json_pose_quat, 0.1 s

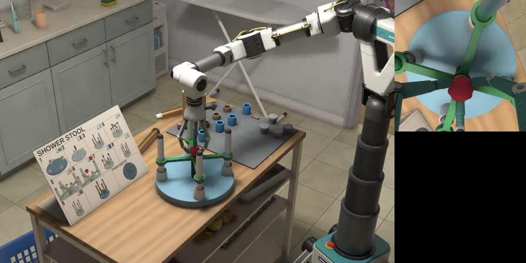R 653 -314 162, 0 0 -100, 61 79 0, 33, tips 0 -22 198, 20 12 199, -20 12 198. Base. Camera 1615 1197 1383, -46 -71 -54, -84 54 0
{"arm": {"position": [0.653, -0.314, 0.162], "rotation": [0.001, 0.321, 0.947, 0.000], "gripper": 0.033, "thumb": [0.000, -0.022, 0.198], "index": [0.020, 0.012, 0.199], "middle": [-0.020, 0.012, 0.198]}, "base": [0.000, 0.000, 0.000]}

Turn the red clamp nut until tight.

{"arm": {"position": [0.652, -0.313, 0.163], "rotation": [0.001, 0.461, 0.888, 0.001], "gripper": 0.018, "thumb": [0.000, 0.011, 0.185], "index": [-0.022, -0.012, 0.178], "middle": [0.021, -0.012, 0.177]}}
